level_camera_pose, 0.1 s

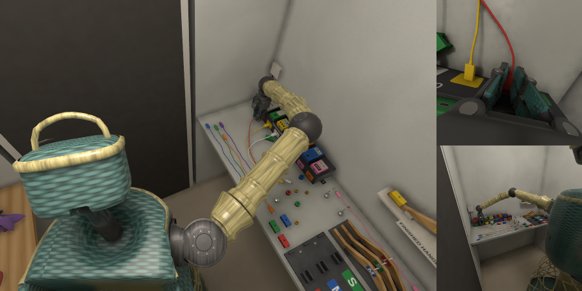R 307 1138 1045, 0 100 0, -45 0 89, 16. Base. Camera 1180, 5 81 58, 100 -6 0
R577785511500600500455500589016 B500500500

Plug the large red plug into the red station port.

R576784511500600500455500589033
